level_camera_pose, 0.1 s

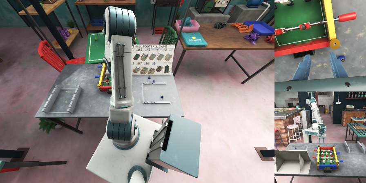R -180 659 546, 0 100 1, 100 0 -8, 39. Base. Head -67 56. Camera 811, 0 83 56, 100 0 0
R455665386500600501600500492039 B500500500 E500500

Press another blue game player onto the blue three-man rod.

R466675374500600500599500488039
